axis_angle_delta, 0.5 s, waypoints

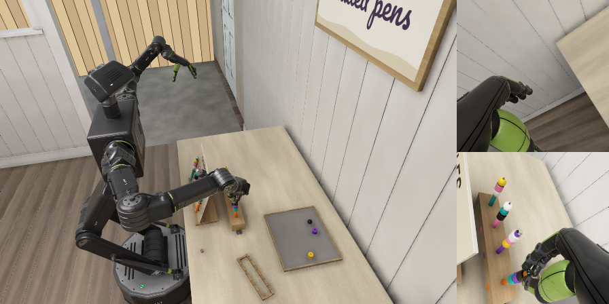R 456 -333 153, -1 -1 -100, 65 76 -1, 4, tips 14 36 124, 24 55 126, 6 55 125, -10 43 56, -22 42 51. L 338 431 348, 0 0 -100, -99 -10 0, 96, tips 15 12 123, 21 -106 124, 4 -106 125, -13 -107 122, -28 -104 102. Base. Camera 311 -1145 1035, 12 78 -62, 98 -19 -5

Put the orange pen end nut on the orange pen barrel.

right position: 0.0 0.2 0.1; rotation: 0.01 -0.03 -1.00 14.8; gripper: 0.0; thumb: 0.3 0.7 -0.2; index: -0.1 -0.5 -0.2; middle: 0.0 -0.3 -0.1; ring: 0.0 0.0 0.0; little: 0.1 -0.1 0.0
left position: 0.0 0.0 0.0; thumb: 0.0 0.0 0.0
base: 0.0 0.0 0.0
